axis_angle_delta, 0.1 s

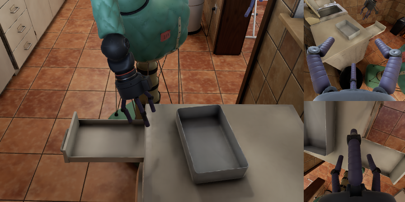R 495 -473 965, 42 4 -91, 9 -100 -1, 82. L 468 83 1167, 22 -90 -37, -83 -37 41, 102. Camera 924 -855 1579, -52 51 -68, 69 72 1

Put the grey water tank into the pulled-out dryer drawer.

right position: 2.1 2.4 0.9; rotation: 0.00 0.01 -1.00 9.5; gripper: 10.2
left position: 0.0 0.0 0.0; rotation: -0.60 -0.79 0.15 0.1
